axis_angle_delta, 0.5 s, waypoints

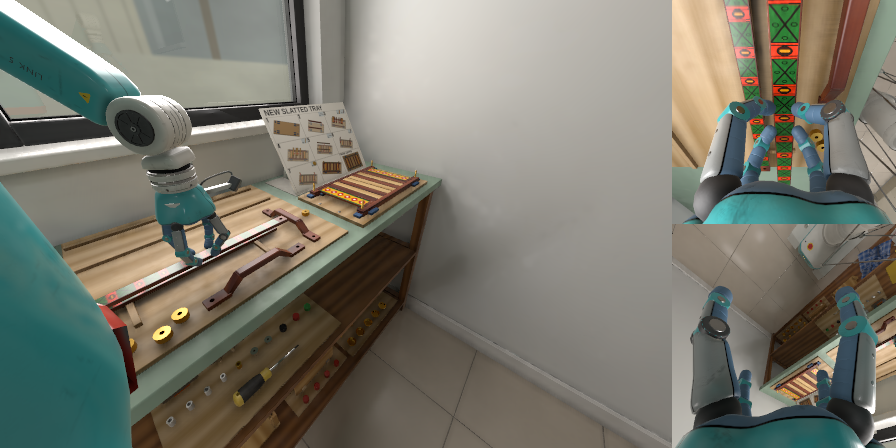R 444 -61 395, 0 0 -100, 0 100 0, 126, tips 0 -73 123, 72 0 123, 0 72 123, -72 0 123. L 219 456 72, -1 0 -100, 71 -70 -1, 28, tips 0 20 121, 21 0 123, 0 -21 123, -22 0 123. Base. Head 42 32. Camera 143 60 331, 63 57 -53, 67 -74 0

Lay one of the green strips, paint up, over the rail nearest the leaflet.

right position: 0.0 0.0 0.0
left position: 4.0 1.7 2.2; rotation: -0.28 0.83 -0.49 0.1; gripper: 1.3; thumb: 0.0 -1.7 -0.9; index: -3.0 0.0 -1.9; middle: 0.0 2.9 -1.8; ring: 3.1 0.0 -1.9
base: 0.0 0.0 0.0
